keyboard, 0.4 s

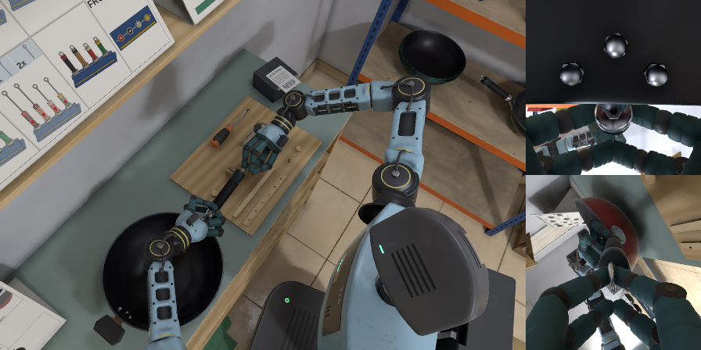R 45 922 504, -57 31 -76, 61 78 -13, 0, tips 18 -6 130, 19 4 130, -19 6 131, -19 -6 131. L -47 976 405, 55 37 75, -81 0 59, 19, tips 19 18 108, 19 -18 107, -19 -4 107, -19 4 106. Base. Camera 1090, 8 88 46, 100 -9 0

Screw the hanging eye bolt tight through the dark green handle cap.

R> a12 r5 w7 k26 e14 l35 thumb 0 1 -1 index 0 -4 -1 middle 0 -4 -1 ring 0 4 -1 L> x15
